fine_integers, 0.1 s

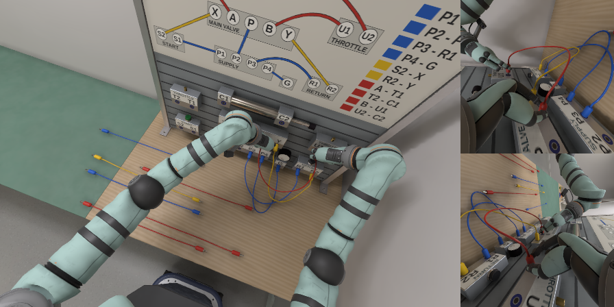R 697 -245 242, 56 2 -83, -11 99 -5, 1, tips 13 30 104, 20 49 106, 6 38 53. L 697 -72 196, 55 7 -84, -4 100 5, 2, tips 13 -30 104, 15 -50 105, 5 -38 52. Base. Camera 265 -37 809, 50 8 -86, 33 -94 11
69667,-24525,24239,-1619,25441,-173,100,1324,2973,10429,2004,4908,10589,575,3758,5308,69706,-7185,19586,-362,25611,835,196,1326,-2954,10393,1451,-4992,10522,507,-3829,5224,0,0,0

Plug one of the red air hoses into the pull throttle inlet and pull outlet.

70224,-24361,24072,-1638,25451,-170,0,1533,4772,9730,1700,3115,9791,573,3761,5300,70184,-7055,19515,-384,25613,830,0,1399,-4548,9792,1633,-3414,9820,505,-3833,5217,19,8,4
